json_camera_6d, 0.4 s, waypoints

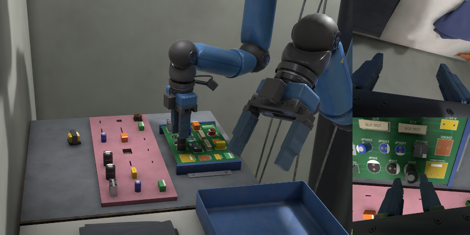R 11 38 1429, -3 91 41, 46 37 -80, 31. L 132 58 825, -46 87 -19, 61 15 -78, 94. Base. Camera 700, 3 -91 -41
{"right": {"position": [0.011, 0.038, 1.429], "rotation": [0.886, -0.164, 0.434, 0.463, 0.372, -0.805], "gripper": 0.031}, "left": {"position": [0.132, 0.058, 0.825], "rotation": [0.651, 0.469, 0.596, 0.607, 0.149, -0.781], "gripper": 0.094}, "base": [0.000, 0.000, 0.000]}

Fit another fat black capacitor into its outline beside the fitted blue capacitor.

{"right": {"position": [-0.132, 0.056, 1.376], "rotation": [0.890, -0.161, 0.427, 0.455, 0.373, -0.808], "gripper": 0.042}, "left": {"position": [0.131, 0.058, 0.825], "rotation": [0.651, 0.469, 0.597, 0.607, 0.151, -0.780], "gripper": 0.094}, "base": [0.000, 0.000, 0.000]}
